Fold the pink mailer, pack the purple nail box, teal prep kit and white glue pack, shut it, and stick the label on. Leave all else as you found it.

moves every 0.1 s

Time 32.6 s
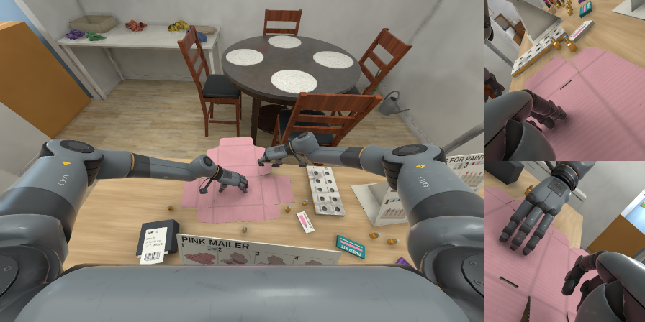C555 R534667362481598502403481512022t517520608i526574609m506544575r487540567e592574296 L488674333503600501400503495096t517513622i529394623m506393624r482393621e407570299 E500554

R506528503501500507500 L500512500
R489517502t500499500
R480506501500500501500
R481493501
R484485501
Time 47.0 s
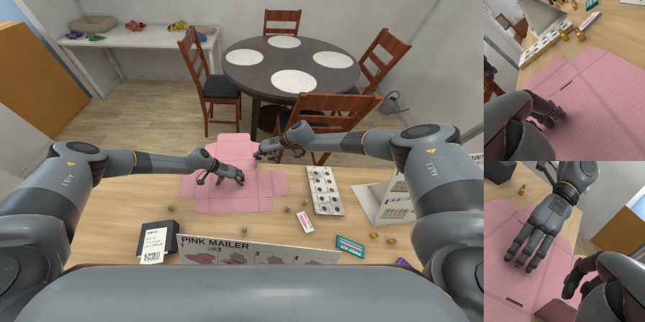C555 R527656363491600501401490514019t518521607i526570608m506544572r487540565e592561301 L484675342503600501400503496096t517514621i529394623m506394624r482393621e409571300 E500554

R505518468 Lm500498502
R508518462 Lt500497501m500498502
R510515461 Lm500498502
R510515460
R510514460
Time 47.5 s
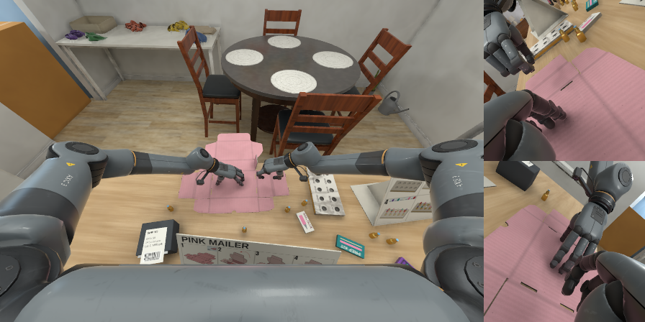C555 R532664341491600502401490514023t517519608i526574609m506544575r487540567e603562292 L484674343503600501400503496096t517514622i529394623m506394624r482393621e409572300 E500554

R511515459 Lt500497501m500497502
R510517461
R507523464
R503526472 Lt500497501m500497501
R501520485
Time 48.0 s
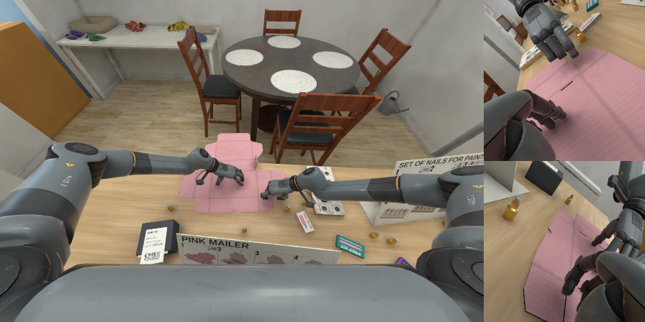C554 R535674321490600501401490514023t517519608i526574609m506544575r487540567e611568281 L484674343503600501400504496096t517513622i529394623m506394625r482393621e409572300 E500554

R500512498 L499513500m500497500
R500509503 Lt500497501m500496500
R499508503
R495505502 Lt500497501
R492502502
